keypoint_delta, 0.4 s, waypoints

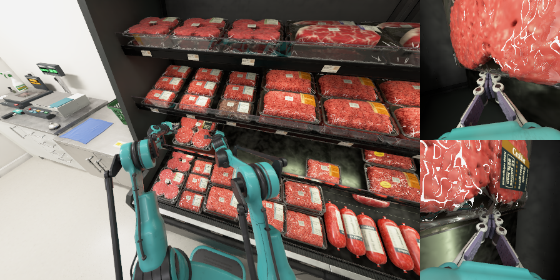R 56 674 775, 1 43 90, 34 -85 40, 0. L -240 669 856, 40 43 81, 1 88 -47, 0. Camera 1778, 0 70 72, 100 0 0

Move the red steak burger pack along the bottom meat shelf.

R547496483501499500501499499 L565498483504499499504499499
